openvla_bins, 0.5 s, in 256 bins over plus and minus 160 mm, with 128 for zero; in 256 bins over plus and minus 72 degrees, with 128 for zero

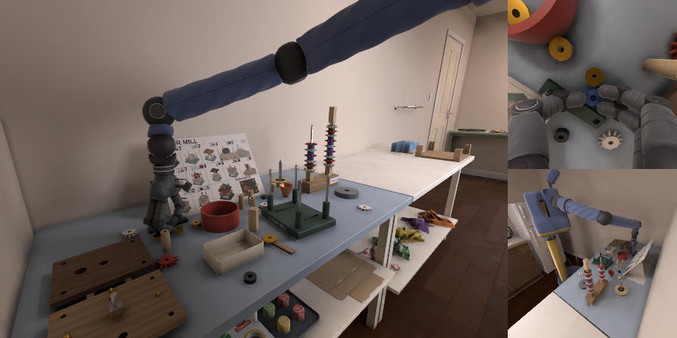R -271 188 733, 0 98 21, -26 20 -94, 18, tips 0 -22 158, 15 18 160, -15 19 160. Base. Camera 376, -1 -97 -25

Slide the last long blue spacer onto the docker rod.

128 119 126 128 128 128 23 128 128 128 128 128 128 128 128 128 128 128 128
